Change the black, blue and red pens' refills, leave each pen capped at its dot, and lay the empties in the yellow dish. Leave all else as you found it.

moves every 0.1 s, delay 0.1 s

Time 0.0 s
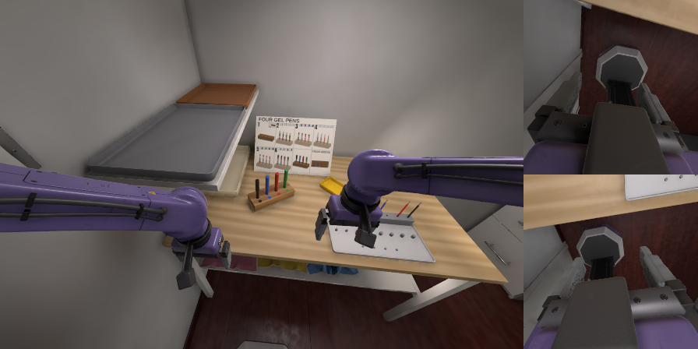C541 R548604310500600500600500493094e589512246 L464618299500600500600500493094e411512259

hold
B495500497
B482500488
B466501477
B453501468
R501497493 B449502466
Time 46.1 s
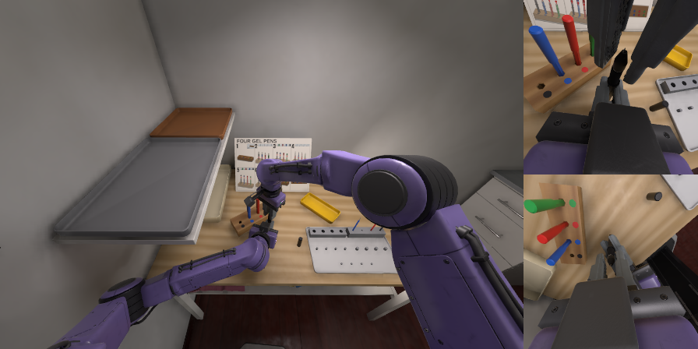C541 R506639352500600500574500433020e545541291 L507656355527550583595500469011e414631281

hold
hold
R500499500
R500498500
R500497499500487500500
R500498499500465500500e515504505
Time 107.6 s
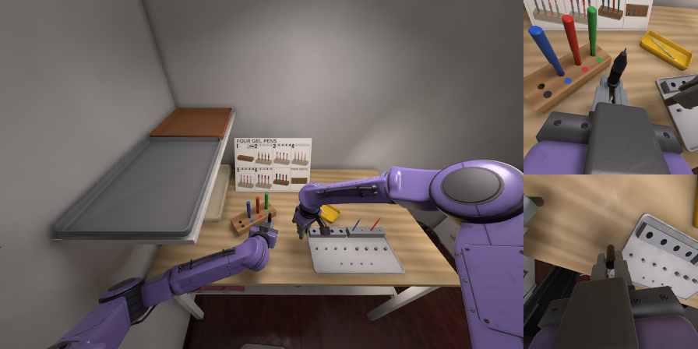C541 R539651344500600501583500556016e581545292 L507656355527550582595500469011e414631281

R496423500499499500500e508466476
R487429503499494500500e500473482
R474438506500487500500e491482491
R460455510500473499500e481496504
R448470513500461499500e473508514
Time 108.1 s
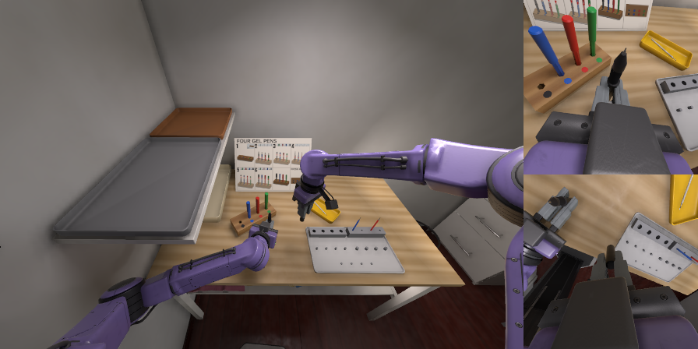C541 R532623346500600501575500566016e580534285 L507656355527550582595500469011e414631281

R440485516500455500500e466519522
R437494516500455500500e462524524
R445501514500461501500
R458505510500470501500
R475511506501482501500
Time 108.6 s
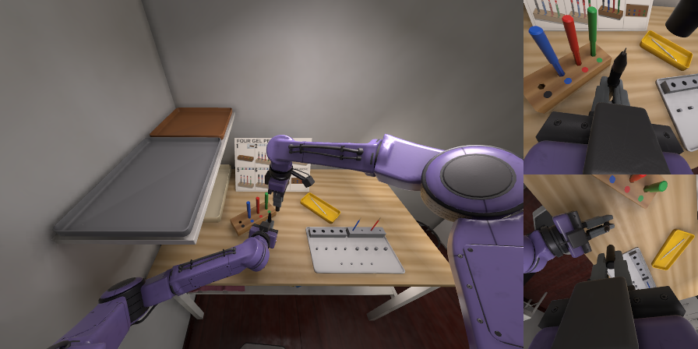C541 R510620352500600500526500597016e567543294 L508656355527550582595500469011e414631281

R487515503501491500500
R495512501
R499507501
hold
hold
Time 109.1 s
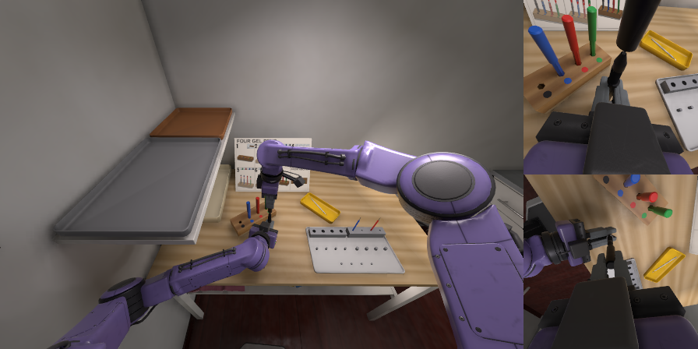C541 R507624353500600500518500598016e564546295 L507656355527550582595500469011e414631281

hold
R500506499
R499512499
R499518499
R500520500500502501500
R500516500500509501500
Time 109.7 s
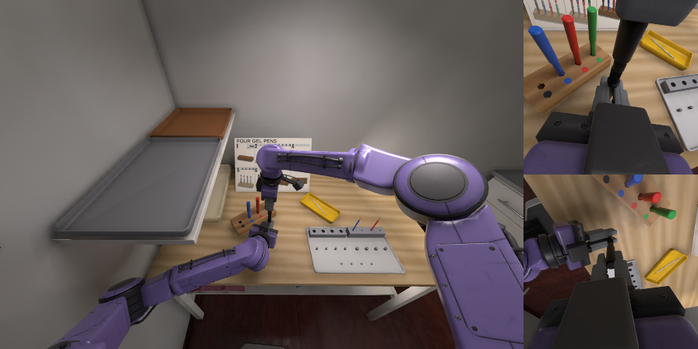C541 R506628352500600500518500598016e563548296 L507656355527550582595500469011e414631281

R501511500500518501500
R500506499500530500500
R500504499500539500500e491493497
R500503499500544500500e490493497
R500503500500544500500
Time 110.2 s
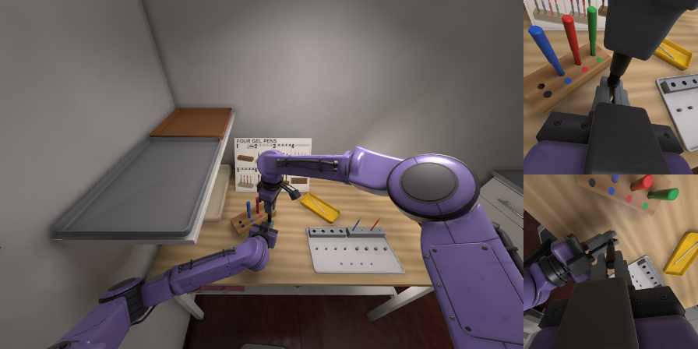C541 R506632352500600500556500583016e561546296 L507656355527550582595500469011e414631281

R500502500500536500500
R500501500500526500500
R500500500500515500500
hold
hold
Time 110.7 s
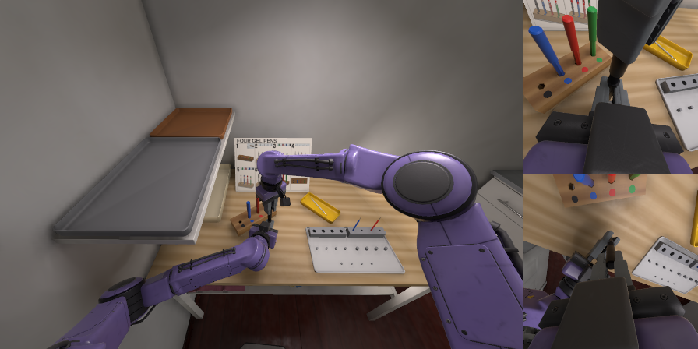C541 R506632352500600500582500557016e558544294 L507655355527550582595500469011e414631281

hold
hold
R500505500
R500511500
R500516499
R500517500
